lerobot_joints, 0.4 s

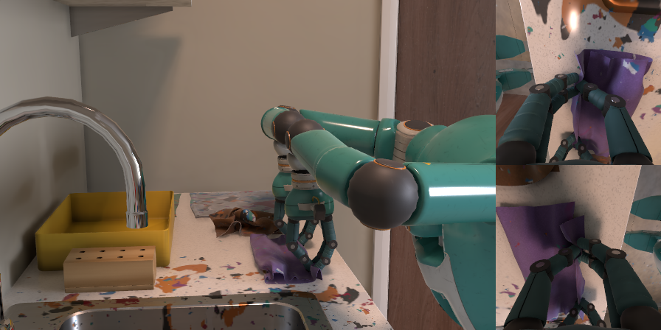R joints 113 54 -68 116 104 -94 -92, 400 -65 22, -7 0 -100, -100 -1 7, 0, tips 0 -6 146, 12 6 148, -12 5 147. L joints 110 57 -65 118 -77 96 87, 402 87 21, -6 0 -100, 100 0 -6, 0, tips 0 5 147, 12 -7 148, -12 -6 147. Torso joints 393. Base. Camera 637 1159 412, -11 -98 -18, -99 11 -1
{"right_j1.pos": 113.4, "right_j2.pos": 53.5, "right_j3.pos": -67.6, "right_j4.pos": 115.7, "right_j5.pos": 103.9, "right_j6.pos": -94.4, "right_j7.pos": -91.9, "right_grip.pos": 0, "right_thumb_x.pos": 0.0, "right_thumb_y.pos": -6.0, "right_thumb_z.pos": 146.2, "right_index_x.pos": 11.5, "right_index_y.pos": 5.9, "right_index_z.pos": 147.7, "right_middle_x.pos": -11.5, "right_middle_y.pos": 5.4, "right_middle_z.pos": 147.2, "left_j1.pos": 110.4, "left_j2.pos": 56.9, "left_j3.pos": -64.8, "left_j4.pos": 118.3, "left_j5.pos": -77.2, "left_j6.pos": 95.9, "left_j7.pos": 87.1, "left_grip.pos": 0, "left_thumb_x.pos": 0.0, "left_thumb_y.pos": 5.2, "left_thumb_z.pos": 146.6, "left_index_x.pos": 11.5, "left_index_y.pos": -7.1, "left_index_z.pos": 147.8, "left_middle_x.pos": -11.5, "left_middle_y.pos": -5.7, "left_middle_z.pos": 147.2, "t1.pos": 392.7, "forward.pos": 0.0, "left.pos": 0.0, "turn_left.pos": 0.0}

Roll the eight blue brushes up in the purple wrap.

{"right_j1.pos": 113.8, "right_j2.pos": 53.9, "right_j3.pos": -68.0, "right_j4.pos": 118.7, "right_j5.pos": 100.6, "right_j6.pos": -93.6, "right_j7.pos": -89.6, "right_grip.pos": 0, "right_thumb_x.pos": 0.0, "right_thumb_y.pos": 10.3, "right_thumb_z.pos": 138.3, "right_index_x.pos": 11.5, "right_index_y.pos": -6.9, "right_index_z.pos": 141.7, "right_middle_x.pos": -11.5, "right_middle_y.pos": -6.7, "right_middle_z.pos": 141.6, "left_j1.pos": 110.6, "left_j2.pos": 57.3, "left_j3.pos": -65.1, "left_j4.pos": 120.9, "left_j5.pos": -80.3, "left_j6.pos": 95.0, "left_j7.pos": 89.0, "left_grip.pos": 0, "left_thumb_x.pos": 0.0, "left_thumb_y.pos": -11.2, "left_thumb_z.pos": 138.5, "left_index_x.pos": 11.5, "left_index_y.pos": 6.4, "left_index_z.pos": 142.1, "left_middle_x.pos": -11.5, "left_middle_y.pos": 5.6, "left_middle_z.pos": 142.1, "t1.pos": 392.7, "forward.pos": -0.1, "left.pos": 0.2, "turn_left.pos": 0.0}
